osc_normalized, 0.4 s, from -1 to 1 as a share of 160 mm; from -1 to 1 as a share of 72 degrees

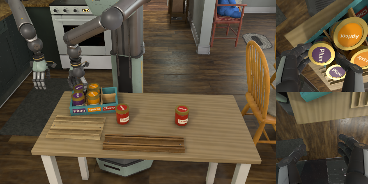R 442 -285 939, 1 0 -100, 97 25 1, 91, tips 0 -55 145, 23 54 146, 0 53 147, -23 54 147. L 378 -96 905, -1 -3 -100, 28 96 -3, 66, tips 0 41 145, 23 -35 146, 0 -42 147, -23 -36 147. Base. Camera 1441 691 1703, -78 -31 -55, -36 93 -2

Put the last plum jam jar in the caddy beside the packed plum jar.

[0.000, 0.000, 0.000, 0.000, 0.000, 0.000, -0.45, 0.000, 0.000, 0.000, 0.000, 0.000, 0.000, 0.000, 0.000, 0.000, 0.000, 0.000, 0.000, 0.000, 0.000, 0.000, 0.000, 0.000, 0.000, -0.10, 0.000, 0.047, 0.004, 0.000, -0.033, 0.001, 0.000, -0.039, 0.000, 0.000, -0.033, 0.001, 0.000, 0.000, 0.000]
